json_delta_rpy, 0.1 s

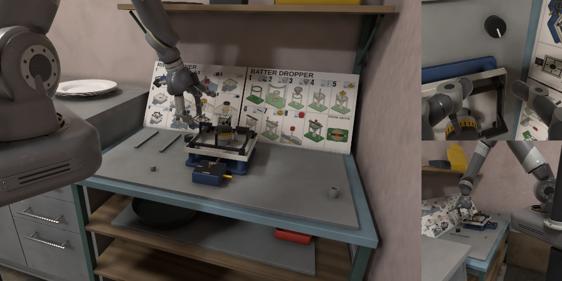R 592 200 917, 37 -7 -93, 85 42 31, 48, tips 0 -36 176, 30 124 158, 0 35 178, -30 119 162. Base. Camera -9 -561 1231, 61 68 -39, 75 -66 2

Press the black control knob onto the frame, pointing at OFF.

{"arm": {"position": {"x": 2.2, "y": 8.6, "z": -6.6}, "rotation": {"roll": -3.4, "pitch": 0.6, "yaw": 8.3}, "grip": 0.32}}
